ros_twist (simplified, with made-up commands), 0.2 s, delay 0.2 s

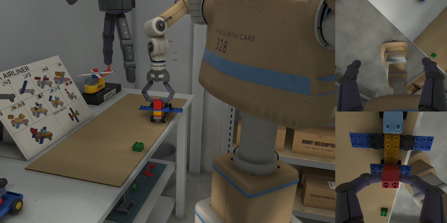R 89 -508 891, 1 1 -100, -82 57 0, 30, tips 0 -25 129, 0 22 130. L 407 45 1195, 0 0 -100, 0 -100 0, 126, tips 0 75 146, 0 -74 147. Base. Camera 564 601 1326, -39 -84 -36, -91 42 0

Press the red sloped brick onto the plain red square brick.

right_twist: {linear: {x: -0.093, y: -0.024, z: 0.128}, angular: {x: 0.00, y: 0.00, z: 0.00}}
right_gripper: {position: 0.047}
right_thumb: {thumb_x: 0.000, thumb_y: 0.015, thumb_z: 0.000}
right_index: {index_x: 0.000, index_y: -0.005, index_z: 0.000}
left_twist: {linear: {x: 0.000, y: 0.000, z: 0.000}, angular: {x: 0.00, y: 0.00, z: 0.00}}
left_gripper: {position: 0.126}
left_thumb: {thumb_x: 0.000, thumb_y: 0.000, thumb_z: 0.000}
left_index: {index_x: 0.000, index_y: 0.000, index_z: 0.000}
cmd_vel: {linear: {x: 0.000, y: 0.000}, angular: {z: 0.00}}
